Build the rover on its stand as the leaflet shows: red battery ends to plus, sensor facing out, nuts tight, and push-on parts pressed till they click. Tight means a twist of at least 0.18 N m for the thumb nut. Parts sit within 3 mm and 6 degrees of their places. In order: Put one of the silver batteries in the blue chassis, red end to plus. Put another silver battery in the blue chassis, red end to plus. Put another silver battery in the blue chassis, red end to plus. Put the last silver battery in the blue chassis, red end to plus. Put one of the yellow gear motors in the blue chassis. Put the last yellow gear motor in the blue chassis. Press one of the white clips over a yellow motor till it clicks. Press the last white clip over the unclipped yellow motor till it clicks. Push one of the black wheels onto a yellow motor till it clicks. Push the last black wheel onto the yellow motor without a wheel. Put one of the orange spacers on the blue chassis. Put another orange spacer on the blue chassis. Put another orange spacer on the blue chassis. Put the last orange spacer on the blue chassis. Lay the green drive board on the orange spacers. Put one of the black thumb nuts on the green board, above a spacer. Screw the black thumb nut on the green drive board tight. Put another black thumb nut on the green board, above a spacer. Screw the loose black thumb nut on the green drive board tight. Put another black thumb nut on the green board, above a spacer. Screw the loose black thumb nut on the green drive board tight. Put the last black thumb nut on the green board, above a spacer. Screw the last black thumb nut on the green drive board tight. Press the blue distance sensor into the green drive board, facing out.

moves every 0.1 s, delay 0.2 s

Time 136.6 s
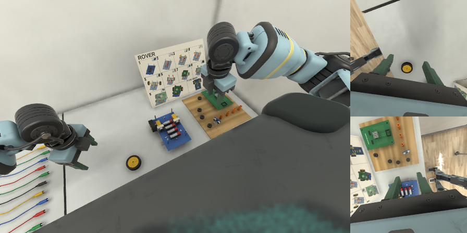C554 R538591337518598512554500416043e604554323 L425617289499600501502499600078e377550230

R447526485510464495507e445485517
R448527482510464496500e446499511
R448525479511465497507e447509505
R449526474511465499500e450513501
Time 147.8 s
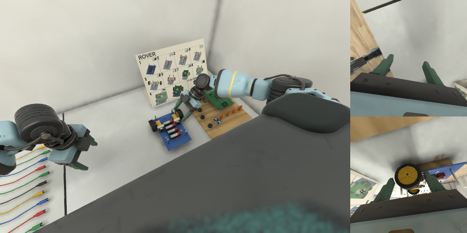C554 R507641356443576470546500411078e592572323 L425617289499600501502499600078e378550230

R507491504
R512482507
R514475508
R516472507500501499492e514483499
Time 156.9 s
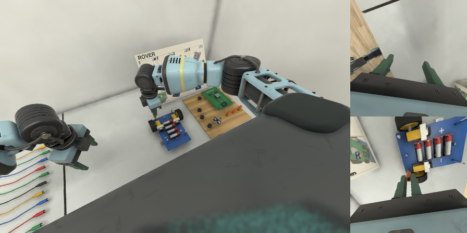C554 R477628348500600500546500411012e551561331 L425617289499600501502499600078e377551230

R500501499
R501501499500501500500
R502501499
R502501500
R502501501
R502501502
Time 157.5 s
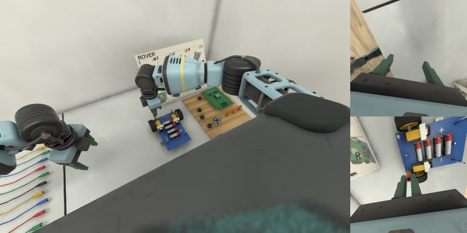C554 R477628348500600501545501411012e552561331 L425617289499600501502499600078e377550230

R501501502
R499501501
hold
R499501500
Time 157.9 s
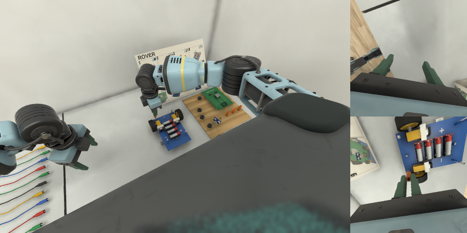C554 R477628348500600500545500411012e552561331 L425617289499600501502499600078e377551230

R499500499
hold
R500500499
R501501499
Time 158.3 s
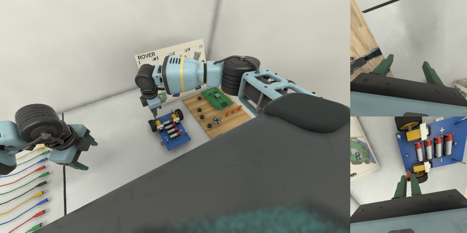C554 R477628348500600500545500411012e551561331 L425617289499600501502499600078e377550230

R501502500
hold
R500501500
hold
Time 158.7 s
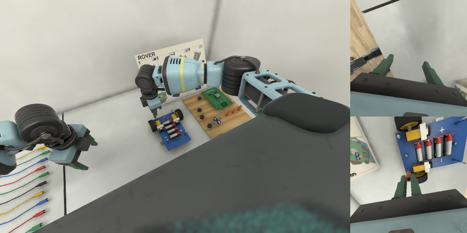C554 R477628348500600500545500411012e552561331 L425617289499600501502499600078e377550230

hold
R500505500
R500511500
R500514500
R500514500
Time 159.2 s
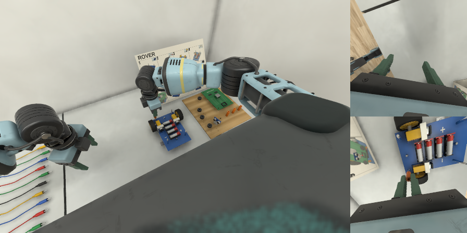C554 R477630348500600500545500411012e551562331 L425617289499600501502499600078e377550230

R500512500
R501510500
R501507500
R500505500500500500510
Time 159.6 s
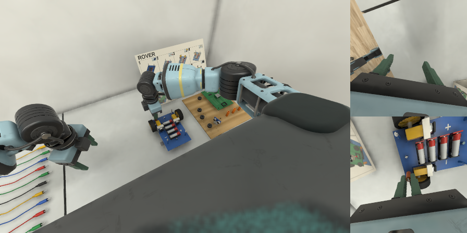C554 R477636348500600500545500411012e551565330 L425617289499600501502499600078e377551230

hold
hold
hold
R501497500
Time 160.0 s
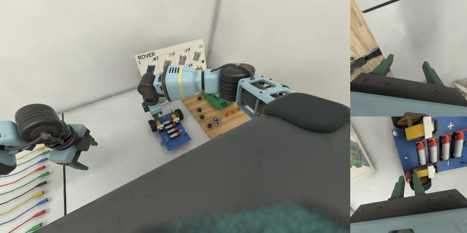C554 R477637348500600500545500411022e550566330 L425617289499600501502499600078e377550230

R502487500
R507478501500502500500
R524478503500514500500
R543484506500527500500e543489505
R556491508500534500500e554492502
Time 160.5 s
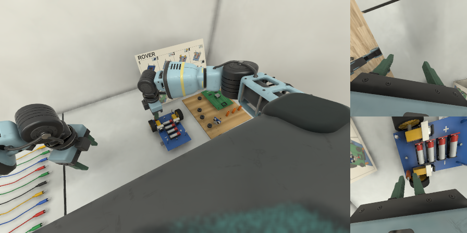C554 R479632348500600500544500410022e553564331 L425617289499600501502499600078e377550230

R562497508499537500503e558495497
R564501508499538500500
R564498509500538500500
R564499508499538500500
